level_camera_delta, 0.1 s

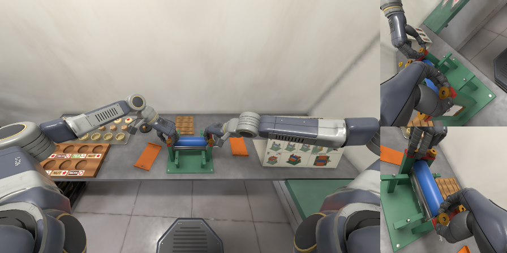R 103 511 356, -1 100 0, -64 -1 77, 18, tips 15 32 124, 24 63 125, 6 66 125, -10 43 56, -22 42 51. L -104 511 358, 1 100 1, -98 0 19, 18, tips 17 -30 124, 24 -63 125, 7 -64 125, -10 -42 56, -22 -42 51. Base. Head 0 48. Camera 1529, 0 75 67, 100 0 0

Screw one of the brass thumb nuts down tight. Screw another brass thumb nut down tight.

R502501501499535499485t503523491i499491497m499486494r499500501l501500500 L501500502500535501485t501475490i497515495m499513495r499500501l500500500 B500500500
